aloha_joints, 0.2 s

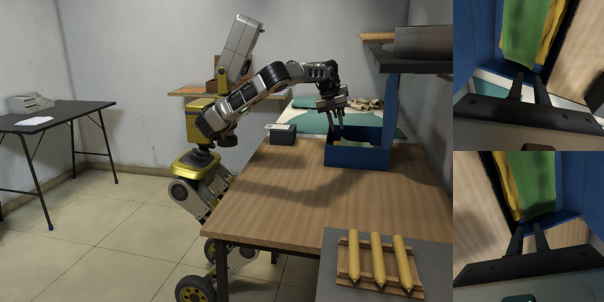R joints 126 6 -111 80 -66 76 -23, 488 19 914, 28 0 -96, 96 1 28, 22. L joints 120 48 -102 100 99 -87 -39, 488 219 914, 28 0 -96, -96 -1 -28, 22. Torso joints 216. Base. Camera 526 -1364 1307, -32 88 -34, 94 33 -4
[2.091, 0.832, -1.780, 1.741, 1.724, -1.518, -0.674, 0.20, 2.207, 0.105, -1.944, 1.404, -1.152, 1.318, -0.399, 0.20, 0.216, 0.000, 0.000, 0.000]

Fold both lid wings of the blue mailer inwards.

[2.091, 0.832, -1.779, 1.743, 1.723, -1.518, -0.672, 0.20, 2.207, 0.103, -1.944, 1.401, -1.152, 1.320, -0.400, 0.20, 0.215, 0.000, 0.000, 0.000]
